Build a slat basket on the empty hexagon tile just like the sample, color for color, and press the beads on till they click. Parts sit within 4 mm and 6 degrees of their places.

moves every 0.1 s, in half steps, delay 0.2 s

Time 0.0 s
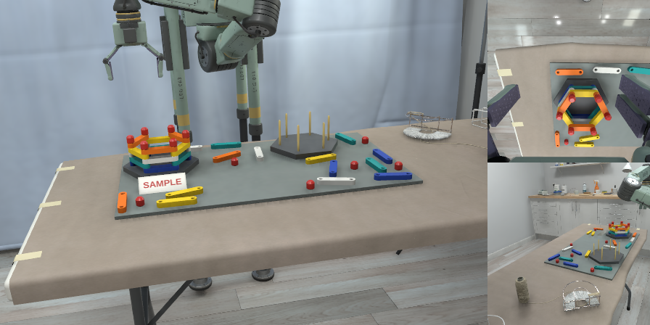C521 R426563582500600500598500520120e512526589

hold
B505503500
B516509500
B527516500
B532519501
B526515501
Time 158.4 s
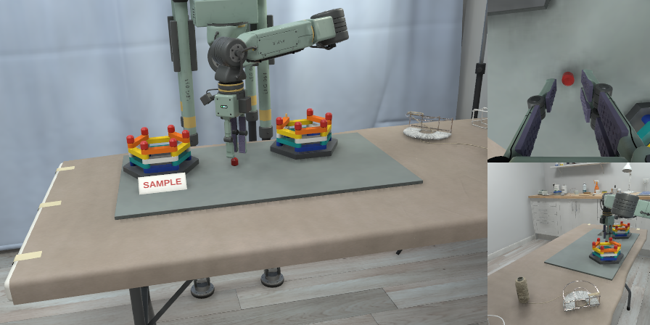C521 R492605548500600500541500591033e560538607

hold
R500508500
R500518500
R500526500
R499528502500500500467
R499522502
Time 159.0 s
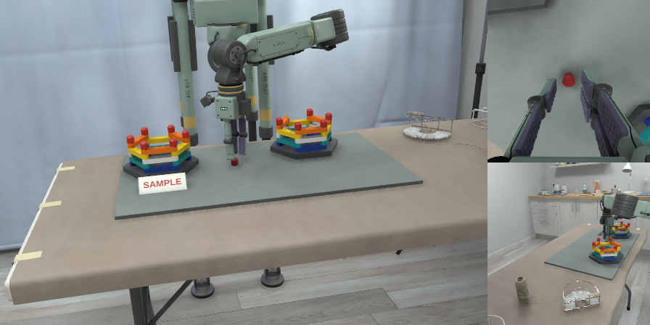C521 R492607548500600500541500591033e561540606

R500512500
hold
hold
hold
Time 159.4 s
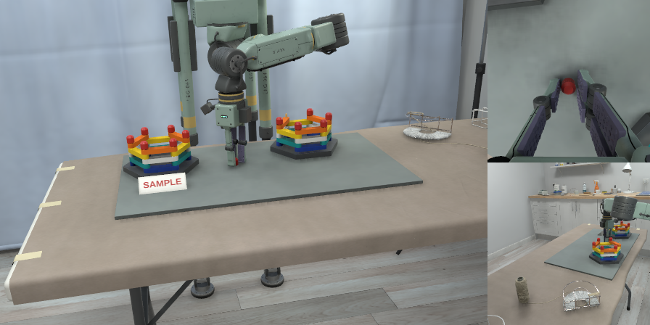C521 R492611548500600500541500591017e561541606

R502484501
R504464505
R516444520
R532434538
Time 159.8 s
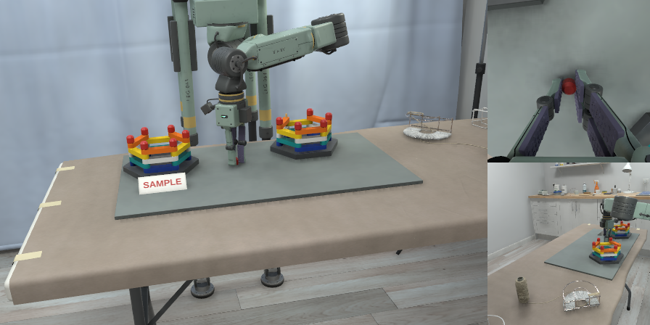C521 R492609548500600500541500591017e561539607

R543430550
R551432557
R554436560
R555442563
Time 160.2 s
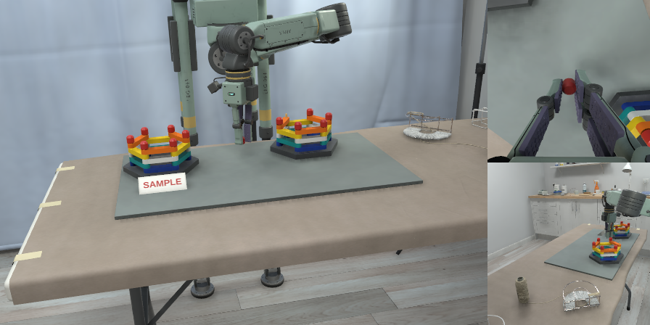C521 R499595557500600499541501591016e566533621

R560460570
R566480576e520506606
R568494577
R569500575
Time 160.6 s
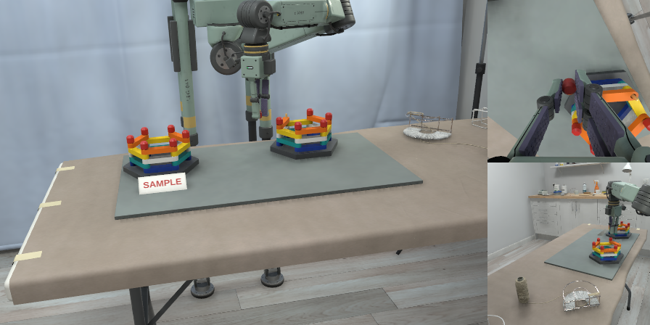C521 R512584571500600499541501591016e571532642

R558508565
R546514554
R530514534
R516510517
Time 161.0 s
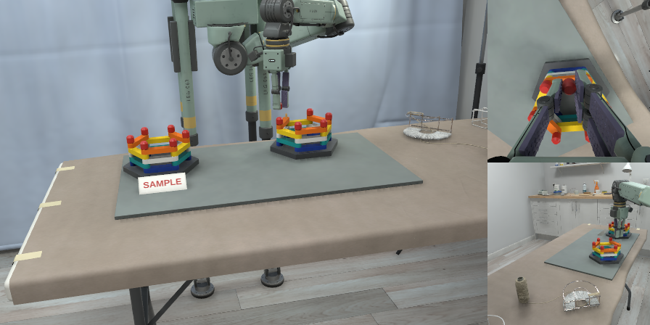C521 R525585585500600499541501591016e574539663

hold
R504502502
hold
hold
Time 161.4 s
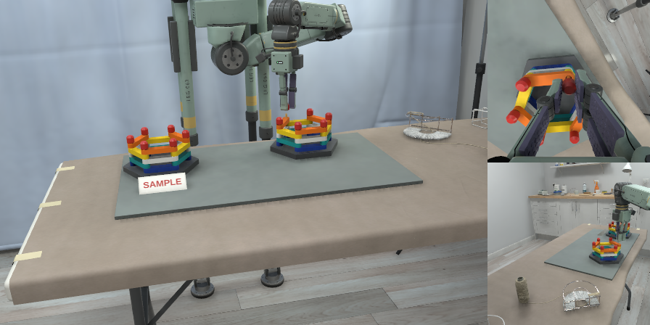C521 R528586589500600500541500591016e574540666

hold
R498508499
R498516499
R498520499
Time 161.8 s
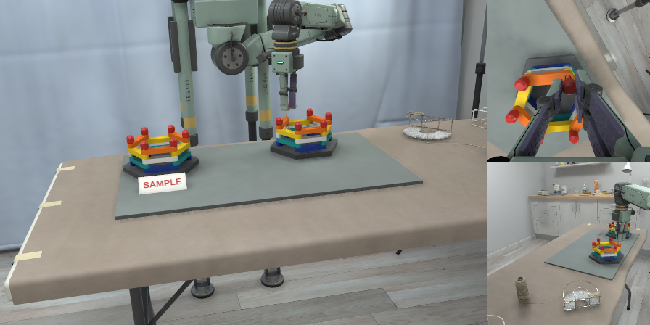C521 R528587589500600500541500591016e574540666

R498518499
R500514500
R500510500500500500511
hold
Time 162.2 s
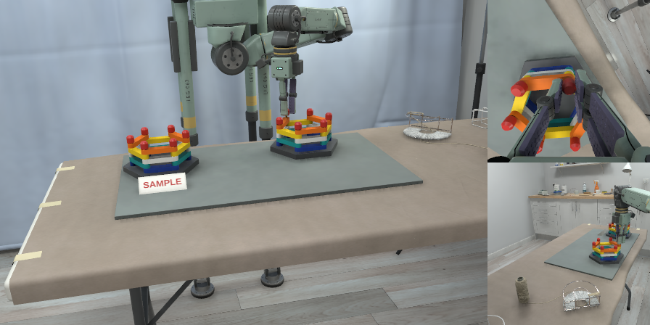C521 R528591589500600500541500591016e574542666

hold
R500500500
hold
hold
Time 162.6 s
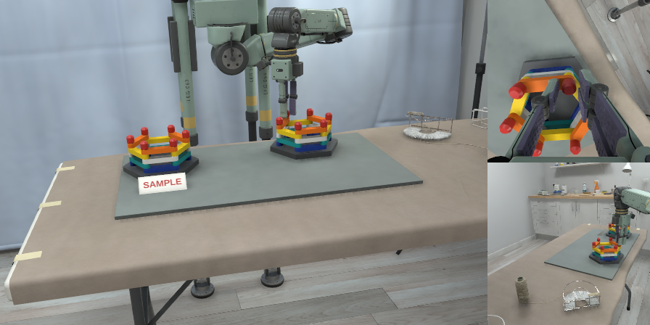C521 R528591589500600500541500591028e574542666

R500484500
R502468501
R505470507
R508484515
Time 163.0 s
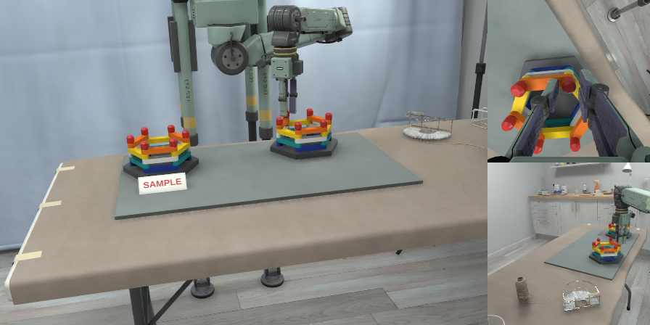C521 R528588589500600500541500591028e574541666

R509496521
R509502521
R504510514
R502518505
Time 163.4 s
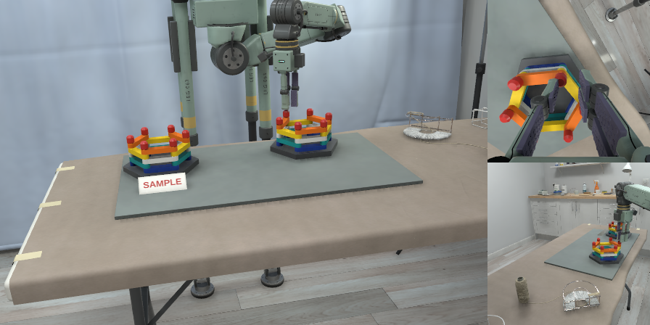C521 R530586593500600500541500591028e573542671

R500520500
R500522500
R502522501
hold
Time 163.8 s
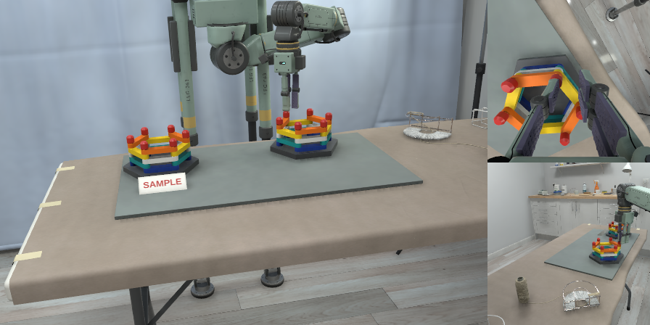C521 R530588593500600498541502591027e573543672

hold
R501506503
R501486503505500498540
R502456501505500498540e495466493
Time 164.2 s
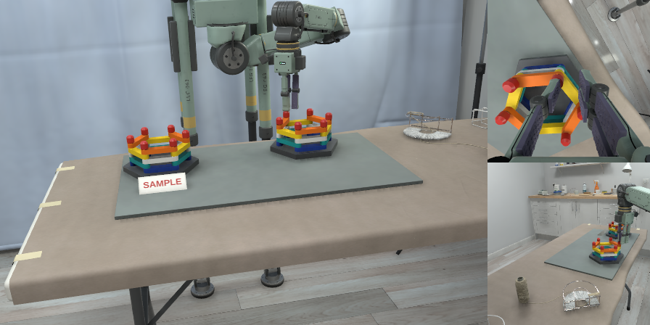C521 R530588593499600498541502591027e573544672

R500426500503500499540e490452493
R500414500500500500540
R500416500500500500536
R500428500
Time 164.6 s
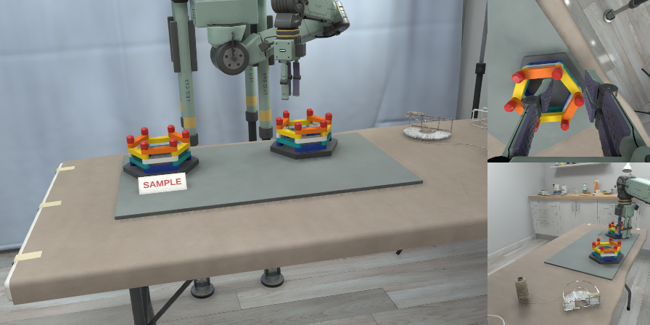C521 R530574593500600499542501591051e572536671

R500446500
R500466500
R500484500
hold
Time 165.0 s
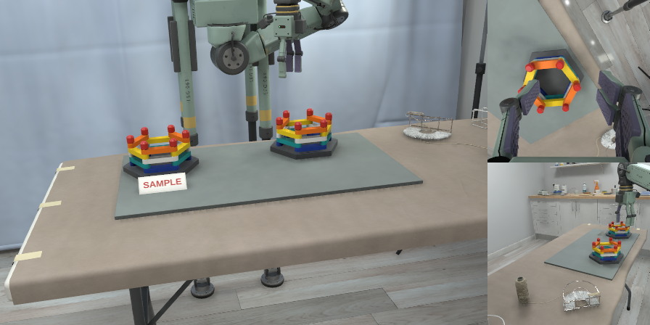C521 R530562593500600500541500591078e570530669

hold
R500500500
hold
hold
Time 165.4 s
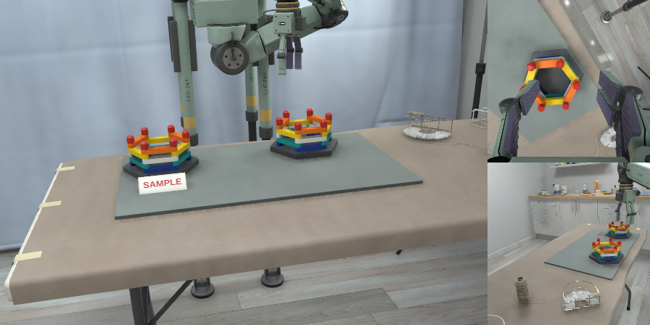C521 R530562593500600500542500591078e570530669

hold
hold
hold
hold
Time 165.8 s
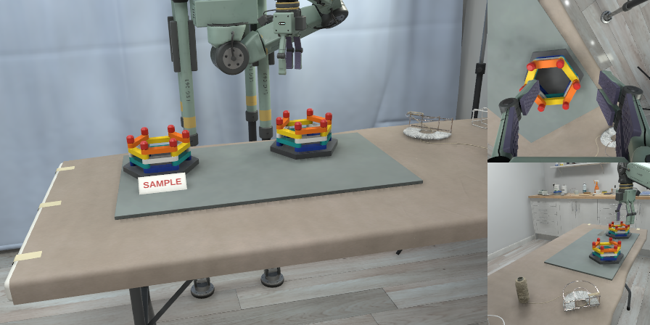C521 R530562593500600500542500591078e570530669

hold
hold
hold
hold
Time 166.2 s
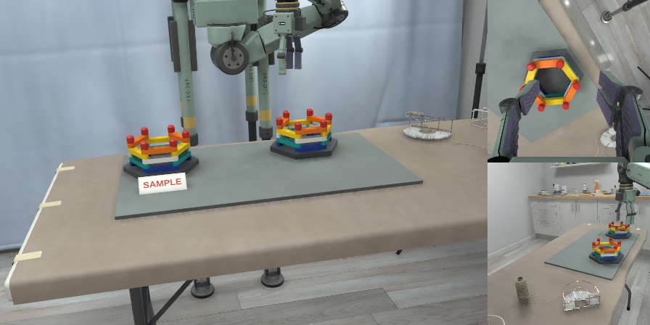C521 R530562593500600500542500591078e570530669

done
